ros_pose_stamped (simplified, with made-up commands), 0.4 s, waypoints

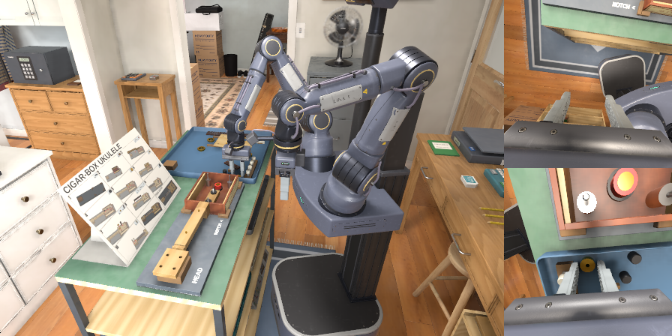R 389 -145 885, 0 1 -100, 94 -34 0, 31. L 301 330 1116, 0 0 -100, -30 -96 0, 58. Base. Camera 480 1031 1606, -11 -85 -51, -99 14 -2
right_pose: {position: {x: 0.3889, y: -0.1446, z: 0.8848}, orientation: {x: -0.819, y: -0.574, z: -0.001, w: 0.003}}
right_gripper: {position: 0.0310}
left_pose: {position: {x: 0.3006, y: 0.3299, z: 1.1158}, orientation: {x: 0.989, y: -0.150, z: 0.001, w: 0.001}}
left_gripper: {position: 0.0583}
base: {forward: 0.0000, left: 0.0000, turn_left: 0.000}

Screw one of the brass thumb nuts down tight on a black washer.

right_pose: {position: {x: 0.3883, y: -0.1445, z: 0.8706}, orientation: {x: -0.818, y: -0.575, z: 0.000, w: 0.002}}
base: {forward: 0.0000, left: -0.0001, turn_left: 0.000}
